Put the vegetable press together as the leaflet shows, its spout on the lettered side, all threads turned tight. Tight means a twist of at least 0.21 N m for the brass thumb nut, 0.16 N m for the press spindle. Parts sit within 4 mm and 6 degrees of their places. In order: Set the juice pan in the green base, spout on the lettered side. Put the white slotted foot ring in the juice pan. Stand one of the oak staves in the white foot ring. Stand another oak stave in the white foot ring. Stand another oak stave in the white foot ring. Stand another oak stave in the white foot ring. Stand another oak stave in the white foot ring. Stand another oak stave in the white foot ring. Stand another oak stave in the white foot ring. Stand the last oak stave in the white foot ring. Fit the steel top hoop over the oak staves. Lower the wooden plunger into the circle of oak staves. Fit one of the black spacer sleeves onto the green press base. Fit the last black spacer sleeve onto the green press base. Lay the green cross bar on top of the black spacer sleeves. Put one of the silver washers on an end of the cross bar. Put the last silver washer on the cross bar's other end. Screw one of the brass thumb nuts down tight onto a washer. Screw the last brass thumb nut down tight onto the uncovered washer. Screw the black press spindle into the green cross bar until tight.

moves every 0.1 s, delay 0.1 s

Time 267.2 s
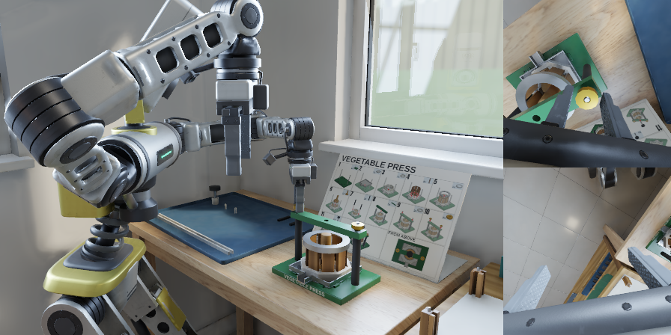C513 R494535411500600500511500599110e442513373 L530591522500600500491500600039e503543588

L500499500500446500500
L500500500500446500500
L500500500500446500500
L500500500500446500500
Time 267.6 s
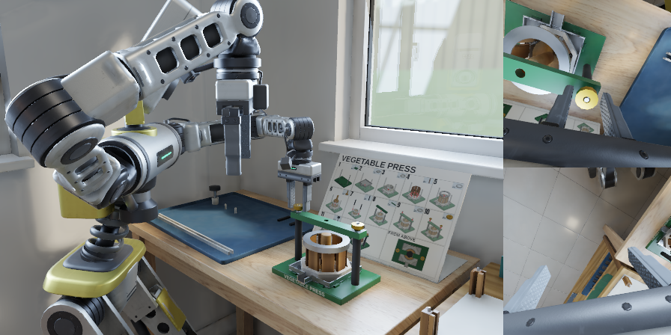C513 R494535411500600500511500599110e442513373 L530591522500600500420500560039e502542588

L500500500500445500500
L500500500500445500500e499495501
L500500500500446500500
L500500500500446500500
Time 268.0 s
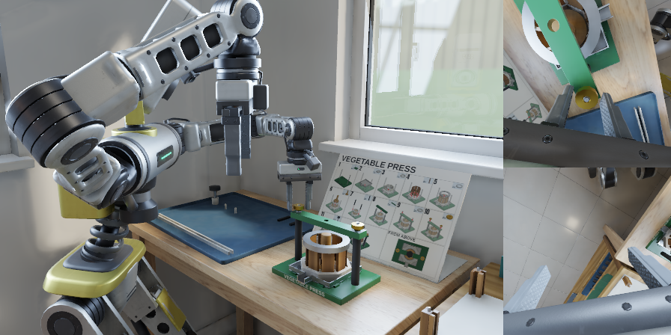C513 R494535411500600500511500599110e442514373 L530591522500600500402500481039e502541588

L500500500500445500500
L500500500500445499500
L500500500500446499500
L500500500500446500500
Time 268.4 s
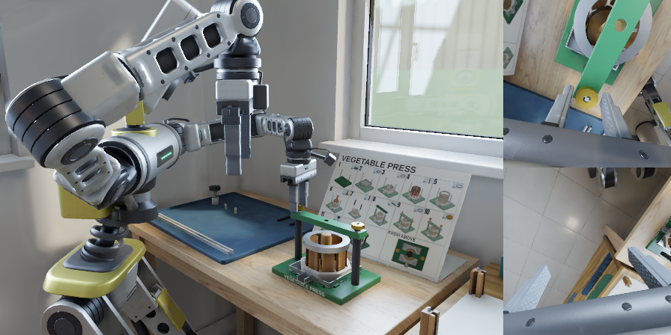C513 R494535411500600500511500599110e442514373 L530591522501600500448500414039e502540588

L501500501500446500500e500495499
L500500500500446500500
L500500500500445500500
L500500500500445500500
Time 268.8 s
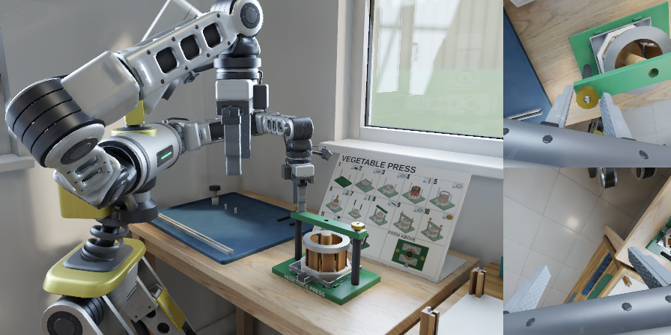C513 R494535411500600500511500599110e442513373 L530591522501600500528500404039e502539588

L500500500500446500500
L499500500500446500500e500496499
L500500500500446500500
L500500500500446500500
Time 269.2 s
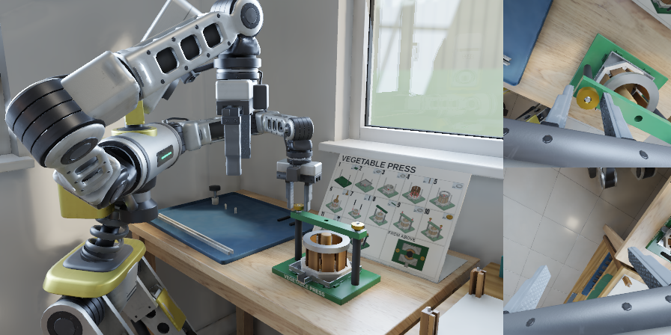C513 R494535411500600500511500599110e442513373 L530591522500600501590500457039e502538588

L500500500500449500500
L500500500500468500500
hold
hold
